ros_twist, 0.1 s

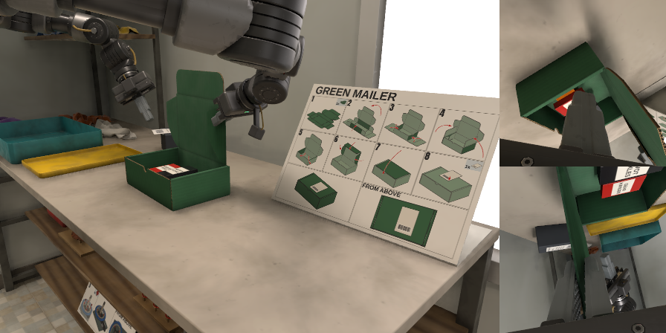R 611 -82 184, 2 86 -50, -100 3 0, 7. L 584 209 159, 10 -57 -82, 69 -55 47, 0. Base. Camera 22 -817 354, 65 70 -29, 73 -69 0

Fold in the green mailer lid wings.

right_twist: {linear: {x: 0.000, y: 0.000, z: 0.000}, angular: {x: 0.00, y: 0.00, z: 0.00}}
right_gripper: {position: 0.000}
left_twist: {linear: {x: 0.037, y: 0.033, z: 0.029}, angular: {x: -0.49, y: 0.45, z: 0.35}}
left_gripper: {position: 0.000}
cmd_vel: {linear: {x: 0.000, y: 0.000}, angular: {z: 0.00}}
